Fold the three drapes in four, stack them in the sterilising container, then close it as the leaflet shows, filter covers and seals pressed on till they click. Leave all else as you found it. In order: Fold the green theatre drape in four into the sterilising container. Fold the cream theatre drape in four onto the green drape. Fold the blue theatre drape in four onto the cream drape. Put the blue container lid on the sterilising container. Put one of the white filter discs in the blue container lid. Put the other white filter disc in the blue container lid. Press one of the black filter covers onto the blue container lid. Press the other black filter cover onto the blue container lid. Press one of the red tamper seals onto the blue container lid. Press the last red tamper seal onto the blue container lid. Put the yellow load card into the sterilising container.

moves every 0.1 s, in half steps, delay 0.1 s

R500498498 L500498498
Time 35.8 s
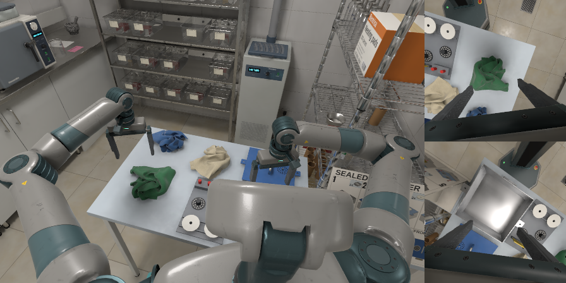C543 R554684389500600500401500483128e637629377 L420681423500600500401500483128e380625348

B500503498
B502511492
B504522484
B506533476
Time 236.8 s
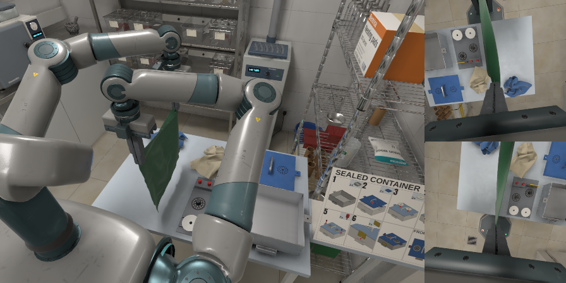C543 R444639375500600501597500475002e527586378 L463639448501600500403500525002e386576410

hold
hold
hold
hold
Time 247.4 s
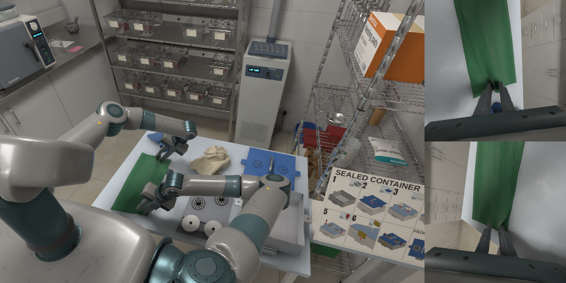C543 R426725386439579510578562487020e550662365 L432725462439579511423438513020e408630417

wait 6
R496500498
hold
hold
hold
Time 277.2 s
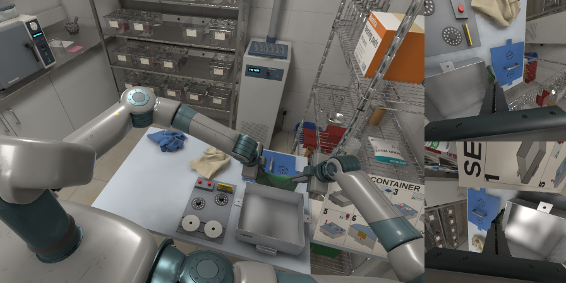C543 R581686397483584551478547415003e602628279 L550686405539585536522453586004e443604398

R485522453 L485522453496500502500
R485522451496500500500 L485522451
R485522453 L485522451
R486522455496500500500 L485524453498500500500
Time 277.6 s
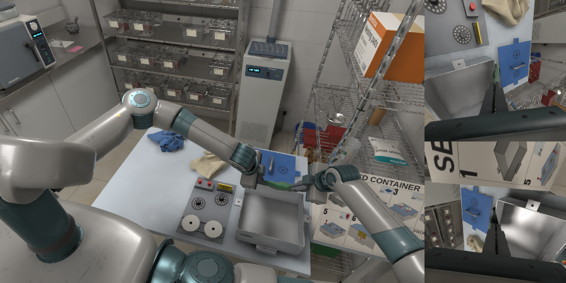C543 R579690390483585549478545414003e601627273 L548690398539586534523455587004e444605398

R486528459 L486528459496500500500e511510493
R488532463496500500500 L487532465e510516495
R491534467 L489534469496500500500e512522495
R491536469496500502500 L489536469e512524495
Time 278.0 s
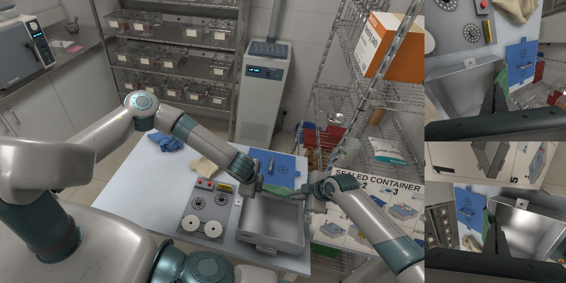C543 R577695384482586548477544413003e601626268 L546695392538586533523457587004e445607397

R491538471 L489538469
R491538471496500500500 L489538469498500500500
R489538469 L489538471496500500500e508542499
R489538469496500500500 L489538469e502556504
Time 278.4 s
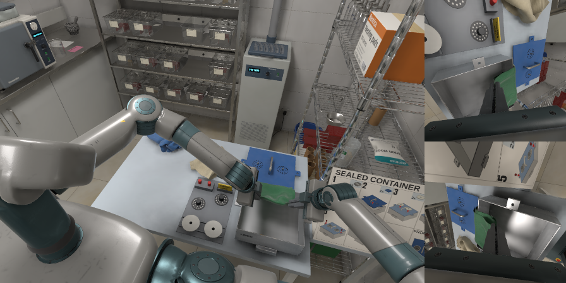C543 R576701380482587546477542412003e600626265 L545700388538587532523458588004e446610397

R489538469496500500500 L489540469494500503500e502564504
R489540469494500503500 L489542467494500503500e504552500
R489544467492500503500 L489544467494500503500
R489544465492500503500 L488544463492500501500
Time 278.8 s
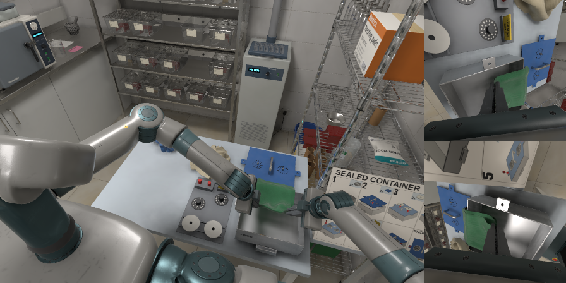C543 R575708374481588544477539411003e600625264 L544708382537588529523461589004e446618398

R491544465492500501500 L489544465492500501500
R491542465492500501500 L489544465492500501500e500556498
R489540465490500501500 L489540467492500503500e498564498
R489536467490500501500 L489534467490500503500e496564498
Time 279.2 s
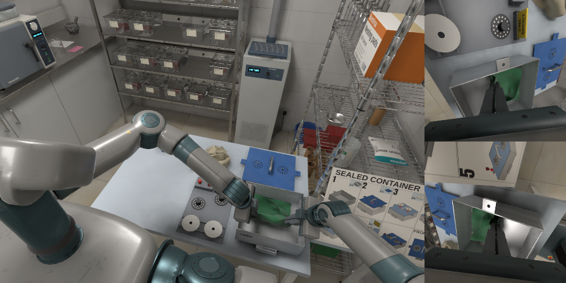C543 R574715369480589540476535409003e600626263 L542715377537590525524465591004e447625397

R489532469490500503500 L489532469490500503500e500548496
R491530469490500503500 L491530469490500503500
R491530467488500503500 L491530469490500501500
R491528469490500501500 L491528469490500501500
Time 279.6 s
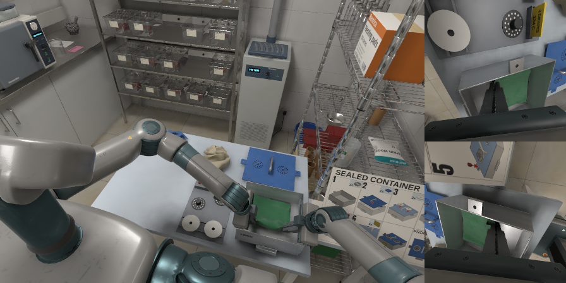C543 R572720365479591536476531408003e600627263 L541720373535591521524470592004e446633397

R492518477492500501500 L492518477
L493508487
hold
hold
